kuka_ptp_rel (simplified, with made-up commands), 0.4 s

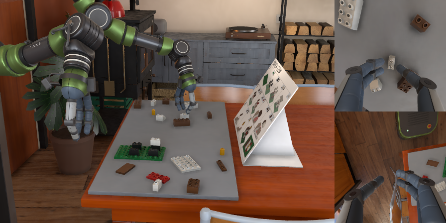R joints 19 -6 118 -39 -98 -115, 388 -401 235, 0 0 -100, 8 100 0, 26, tips 0 -22 146, 12 21 147, -12 21 147. L joints 15 28 45 35 -62 100, 613 320 57, -7 9 -99, 62 -77 -11, 26, tips 0 22 145, 12 -21 147, -12 -21 147. Torso joints 751. Base. Camera 676 -1327 610, -8 94 -33, 100 8 0

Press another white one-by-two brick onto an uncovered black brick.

R: PTP_REL {A1 0.02, A2 -0.03, A3 0.05, A4 0.01, A5 0.01, A6 -0.01}
R: GRIP(25.7)
L: PTP_REL {A1 -0.07, A2 1.94, A3 -5.62, A4 1.28, A5 3.02, A6 -2.46}
L: GRIP(25.8)
